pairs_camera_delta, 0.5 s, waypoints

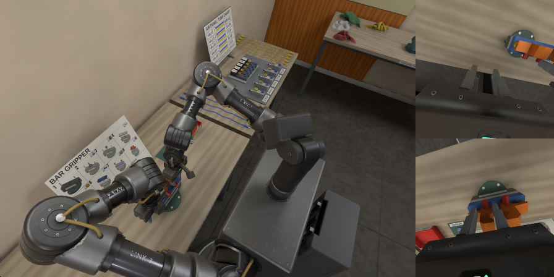R -138 175 1029, -9 64 77, -47 65 -59, 34. L -196 270 856, -9 64 76, 48 -65 60, 34. Base. Camera 1886, 9 -64 -76

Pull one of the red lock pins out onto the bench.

R: position x=-4 y=+26 z=+30 rotation rx=-0.2 ry=+0.0 rz=+0.0 | L: position x=+0 y=+0 z=+0 | base forward=+0 left=+0 turn_left=+0.0
